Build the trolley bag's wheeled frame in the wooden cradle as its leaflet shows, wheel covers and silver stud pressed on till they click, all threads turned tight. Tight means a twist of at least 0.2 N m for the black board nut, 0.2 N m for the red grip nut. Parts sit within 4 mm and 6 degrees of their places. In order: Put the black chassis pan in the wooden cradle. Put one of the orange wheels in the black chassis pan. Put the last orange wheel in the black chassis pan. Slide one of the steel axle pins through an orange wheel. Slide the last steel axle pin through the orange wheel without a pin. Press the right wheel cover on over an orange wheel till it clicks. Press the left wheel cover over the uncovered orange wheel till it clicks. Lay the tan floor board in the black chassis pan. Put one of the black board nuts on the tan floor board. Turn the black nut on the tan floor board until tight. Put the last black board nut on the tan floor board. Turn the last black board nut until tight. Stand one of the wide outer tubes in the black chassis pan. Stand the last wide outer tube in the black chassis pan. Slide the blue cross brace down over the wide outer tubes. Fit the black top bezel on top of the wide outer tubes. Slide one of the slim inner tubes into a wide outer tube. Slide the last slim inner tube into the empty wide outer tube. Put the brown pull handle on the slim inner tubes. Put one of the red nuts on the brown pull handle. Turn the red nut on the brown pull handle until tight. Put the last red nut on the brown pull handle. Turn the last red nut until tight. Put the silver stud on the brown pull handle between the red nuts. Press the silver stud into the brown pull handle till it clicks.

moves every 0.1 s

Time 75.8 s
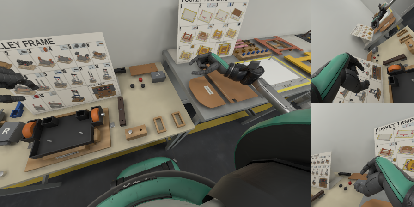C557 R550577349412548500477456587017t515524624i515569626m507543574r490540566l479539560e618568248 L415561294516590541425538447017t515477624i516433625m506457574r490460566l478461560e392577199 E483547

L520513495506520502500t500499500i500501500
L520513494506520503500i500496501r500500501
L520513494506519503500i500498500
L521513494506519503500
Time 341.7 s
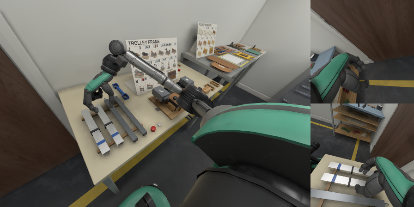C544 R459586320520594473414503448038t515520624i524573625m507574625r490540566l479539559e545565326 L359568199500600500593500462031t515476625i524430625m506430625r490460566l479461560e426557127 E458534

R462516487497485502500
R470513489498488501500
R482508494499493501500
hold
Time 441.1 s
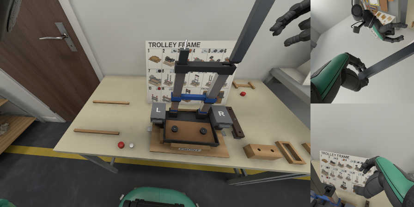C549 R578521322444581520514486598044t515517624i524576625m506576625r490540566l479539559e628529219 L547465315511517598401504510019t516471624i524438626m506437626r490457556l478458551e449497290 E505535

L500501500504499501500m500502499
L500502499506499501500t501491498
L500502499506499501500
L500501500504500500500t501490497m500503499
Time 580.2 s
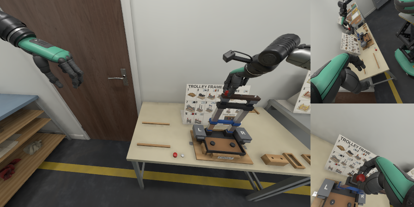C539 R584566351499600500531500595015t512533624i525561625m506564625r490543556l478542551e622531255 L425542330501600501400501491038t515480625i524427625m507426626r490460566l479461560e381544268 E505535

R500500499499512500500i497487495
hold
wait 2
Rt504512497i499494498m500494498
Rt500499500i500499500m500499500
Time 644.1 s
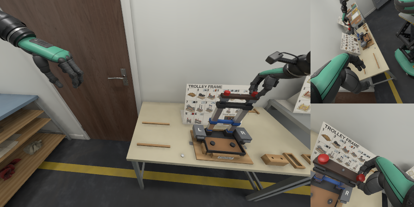C539 R614566349499600500529501596016t514532624i524562625m506563625r490540561l479540555e625525241 L425542330501600501400501491038t515480625i524427625m507426626r490460566l479461560e381544268 E505535

R499499500499559500500t502510497i499495498m500495498r500501497l500500498
R500499501499560499500t501507498i499497499m500497499r500500499
R500499501499560499500t500502500i500499500m500499500r500500501l500500501e473478545
R499499501499547499500t500499500i500501500m500501500
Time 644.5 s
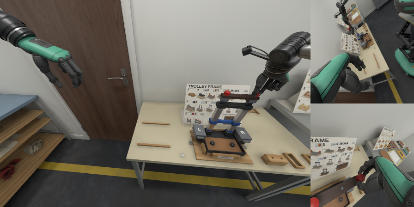C539 R613566349499600500590501544018t514531624i524563625m506564625r490540559l479540553e618517255 L425542330501600501400501491038t515480625i524427625m507426626r490460566l479461560e381544268 E505535

R499499500499506499500i500501500m500501500
R500500499499465499500t501499500i500502500m500502500
R502499497500444500500t501498500i500503500m500502500e525518459
R502500497500440500500t500495500i500505500m500505500r500500502l501500501
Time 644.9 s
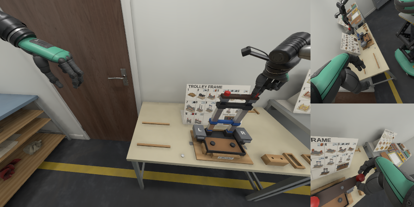C539 R613566349500600499576500565022t514529624i524565625m506566625r490540560l478540555e621519250 L424542330501600501400501491038t515480625i524427625m507426626r490460566l479461560e381544268 E505535

R501500499500440500500t500495500m500504500r500500503l501499502
R500500500500442500500r500501503l500499504
R500499501501444500500i499501500r500500503l500500503
R501499500501446501500t501499500l500500502
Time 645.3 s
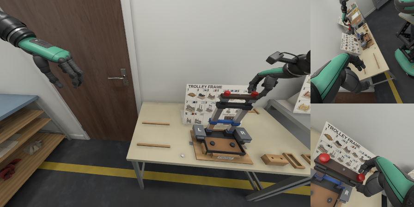C539 R614566349501600499507501600031t514524624i524569625m506570625r490541564l479539558e626526241 L425542330501600501400501491038t515480625i524427625m507426626r490460566l479461560e381544268 E505535

R502499500501447501500r500500502l500500501e497501510
R501499500501446501500l500500501
R501499501500444500500t500504500i500496500m500495500r500500501
R500500501500442500500
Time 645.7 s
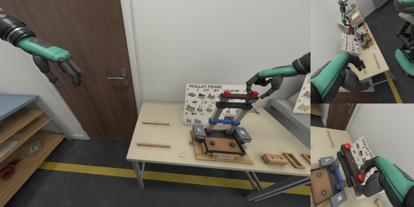C539 R614565349501600499438501578029t515525624i523569625m506569625r490541566l478539559e623526249 L424542330501600501400501491038t515480625i524427625m507426626r490460566l479461560e381544268 E505535

R498500501500469501500i500496500m500495500e487498527
R498500501500513501500t500503500i500496500m500497500
R500499498500545500500t500499500i501500500m500499500
R500499497501555501500t501509498i500497499m500496498r500500499l500500499e516502459
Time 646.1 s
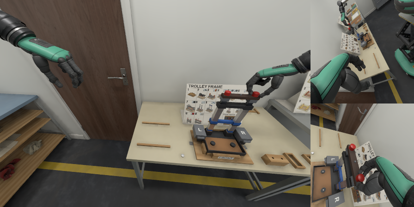C539 R614566349501600499437501578021t515528624i524564625m506564625r490540566l478539560e623526249 L424542330501600501400501491038t515480625i524427625m507426626r490460566l479461560e381544267 E505535

R499499498501555501500t502518495i499493498m500492497r500500497l501500497
R498499501501553501500t502521493i498490497m500490496
R498499502500553500500t503518494r500500497l501501497
R499499501500554500500i498489497m499490496r500500497
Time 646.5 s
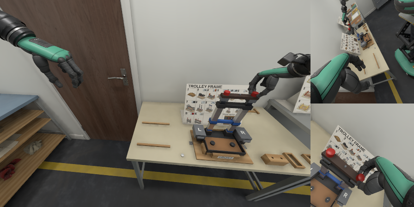C539 R614565349499600499507501600016t514532623i524564625m506562625r490540563l479539556e626526241 L424542330501600501400501491038t515480625i524427625m507426626r490460566l479461560e381544268 E505535

R499499500500556499500t503515496i498490498m499491497l500500498
R499499500500558499500t503513496i499491497m500492497r500500497l500500498
R499499501499560499500t502509497i499494498m500495498e481478537
R500500501499561499500t501504499i500498499m500499499r500500501l500501500
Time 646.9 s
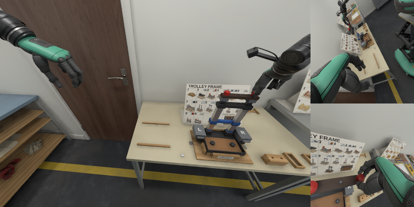C539 R613565349499600500576501565016t514531624i524563625m506562625r491540559l479540554e622521250 L425542330501600501400501491038t515480625i524427625m507426626r490460566l479461560e381544268 E505535

R499499501499557499500t500501500i500501500m500501500l500500501
R499499500499537499500t500499500i500502500m500502500e478489532
R499499500499516499500i499502500m500502500
Rt501498500i499502500m500502500
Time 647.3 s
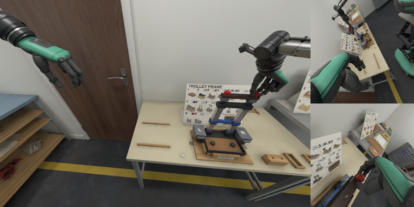C539 R613565349500600500599500517021t514529624i524565625m506564625r491540561l479540555e614516261 L425542330501600501400501491038t515480625i524427625m507426626r490460566l479461560e381544267 E505535

Rt501497500i500504500m500503500
R500500499t500497500i500503500m500503500l501500501
Rt500497500m500503500r500500502l500500502
Ri500501500m500503500r499500503l500500503
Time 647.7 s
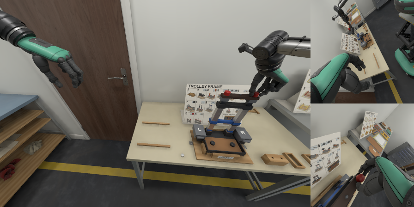C539 R613565349500600500599500517027t514526624i524569625m506568625r491540562l479540556e614516262 L424542330501600501400501491038t515480625i524427625m507426626r490460566l479461560e381544268 E505535

R500501500t501498500r499500503l500500502
Rr500500502l500500502
Rr500500502
hold
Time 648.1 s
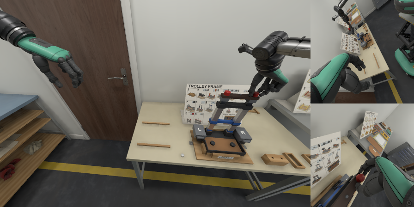C539 R613565349500600500599500517030t515525624i524569625m506570625r490540565l478540559e614516262 L424542330501600501400501491038t515480625i524427625m507426626r490460566l479461560e381544268 E505535

Rl500499501
hold
R500499499500488501500
R500499499500466501500
R500499499500448501500
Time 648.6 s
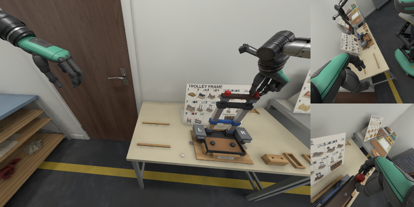C539 R613565349499600500593501536030t515524624i524570625m506570625r490540566l478539559e617517257 L425542330501600501400501491038t515480625i524427625m507426626r490460566l479461560e382544268 E505535

R501499498501441500500e525518456
R501499499501440500500
R500499499501441500500
R500500500501443500500
